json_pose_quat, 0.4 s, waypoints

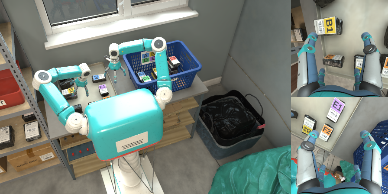R 426 -69 241, 1 7 -100, -28 -96 -7, 125, tips 0 -70 123, 69 0 124, 0 69 123, -69 0 124. L 472 194 153, 20 30 -93, 65 -75 -10, 126, tips 0 73 123, 72 0 123, 0 -73 123, -73 0 123. Base. Camera -848 212 1447, 62 -25 -75, -37 -93 0
{"right": {"position": [0.426, -0.069, 0.241], "rotation": [0.034, -0.989, 0.141, 0.002], "gripper": 0.125, "thumb": [0.000, -0.070, 0.123], "index": [0.069, 0.000, 0.124], "middle": [0.000, 0.069, 0.123], "ring": [-0.069, 0.000, 0.124]}, "left": {"position": [0.472, 0.194, 0.153], "rotation": [0.109, -0.924, -0.334, -0.148], "gripper": 0.126, "thumb": [0.000, 0.073, 0.123], "index": [0.072, 0.000, 0.123], "middle": [0.000, -0.073, 0.123], "ring": [-0.073, 0.000, 0.123]}, "base": [0.000, 0.000, 0.000]}

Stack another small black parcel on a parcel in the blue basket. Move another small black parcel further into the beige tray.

{"right": {"position": [0.399, 0.034, 0.176], "rotation": [0.043, -0.989, -0.140, -0.010], "thumb": [0.000, -0.069, 0.123]}, "left": {"position": [0.544, 0.260, 0.158], "rotation": [0.014, -0.928, -0.372, -0.017], "index": [0.072, 0.000, 0.124], "middle": [0.000, -0.073, 0.124]}}
